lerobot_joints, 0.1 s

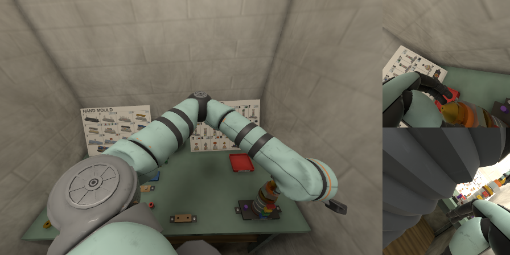R joints -48 20 -5 132 89 -59 -66, 155 -175 13, 24 27 -93, 51 78 36, 81, tips 13 -10 103, 18 89 104, 3 90 105. L joints 90 36 -80 119 101 -127 165, 419 36 221, 0 -1 -100, -94 -34 0, 40, tips 12 -13 104, 20 -66 105, 5 -65 105. Torso joints 297. Base. Head 45 36. Camera 91 62 638, 53 57 -63, 70 -71 -5
{"right_j1.pos": -48.0, "right_j2.pos": 19.8, "right_j3.pos": -5.0, "right_j4.pos": 131.8, "right_j5.pos": 89.1, "right_j6.pos": -59.1, "right_j7.pos": -65.8, "right_grip.pos": 100, "right_thumb_x.pos": 12.7, "right_thumb_y.pos": -10.4, "right_thumb_z.pos": 103.3, "right_index_x.pos": 17.8, "right_index_y.pos": 89.0, "right_index_z.pos": 104.3, "right_middle_x.pos": 3.4, "right_middle_y.pos": 89.6, "right_middle_z.pos": 105.3, "left_j1.pos": 89.6, "left_j2.pos": 35.8, "left_j3.pos": -79.7, "left_j4.pos": 118.5, "left_j5.pos": 100.7, "left_j6.pos": -127.0, "left_j7.pos": 164.6, "left_grip.pos": 50, "left_thumb_x.pos": 12.3, "left_thumb_y.pos": -12.6, "left_thumb_z.pos": 104.3, "left_index_x.pos": 20.2, "left_index_y.pos": -65.6, "left_index_z.pos": 105.3, "left_middle_x.pos": 5.3, "left_middle_y.pos": -65.5, "left_middle_z.pos": 105.3, "t1.pos": 297.2, "forward.pos": 0.0, "left.pos": 0.0, "turn_left.pos": 0.0, "pan.pos": 44.9, "tilt.pos": 36.0}

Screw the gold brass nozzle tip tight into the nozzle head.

{"right_j1.pos": -48.0, "right_j2.pos": 19.8, "right_j3.pos": -5.0, "right_j4.pos": 131.8, "right_j5.pos": 89.1, "right_j6.pos": -59.1, "right_j7.pos": -65.8, "right_grip.pos": 100, "right_thumb_x.pos": 12.6, "right_thumb_y.pos": -10.3, "right_thumb_z.pos": 103.3, "right_index_x.pos": 17.8, "right_index_y.pos": 89.0, "right_index_z.pos": 104.3, "right_middle_x.pos": 3.4, "right_middle_y.pos": 89.6, "right_middle_z.pos": 105.3, "left_j1.pos": 89.6, "left_j2.pos": 35.7, "left_j3.pos": -79.7, "left_j4.pos": 118.5, "left_j5.pos": 100.7, "left_j6.pos": -127.1, "left_j7.pos": 164.6, "left_grip.pos": 48, "left_thumb_x.pos": 12.3, "left_thumb_y.pos": -15.6, "left_thumb_z.pos": 104.3, "left_index_x.pos": 20.2, "left_index_y.pos": -63.2, "left_index_z.pos": 105.3, "left_middle_x.pos": 5.3, "left_middle_y.pos": -63.1, "left_middle_z.pos": 105.3, "t1.pos": 297.2, "forward.pos": 0.0, "left.pos": 0.0, "turn_left.pos": 0.0, "pan.pos": 44.8, "tilt.pos": 36.0}
